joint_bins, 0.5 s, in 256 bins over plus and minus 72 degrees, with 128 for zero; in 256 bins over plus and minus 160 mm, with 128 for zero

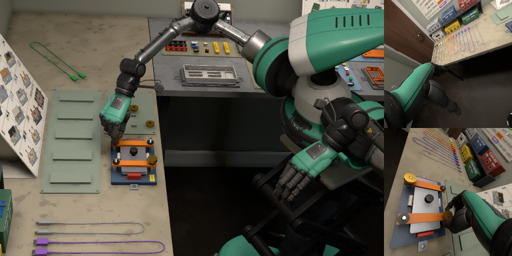R joints -43 128 44 89 122 -39 -19, 618 -252 58, 0 -1 -100, 79 61 0, 12, tips 12 28 124, 17 64 125, 7 45 62, -10 43 56, -22 41 51. L joints 116 91 -59 127 95 -95 36, 399 327 258, 0 -1 -100, -100 1 0, 96, tips 15 12 123, 21 -106 124, 4 -106 125, -13 -107 122, -28 -104 102. Torso joints 172. Base. Camera 1270 1199 1247, -43 -69 -58, -88 47 10

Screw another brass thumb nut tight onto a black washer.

128 128 128 128 128 128 128 62 129 121 128 127 137 129 128 127 133 128 127 133 128 128 130 128 128 128 128 128 128 128 255 128 128 128 128 128 128 128 128 128 128 128 128 128 128 128 128 128 128 128
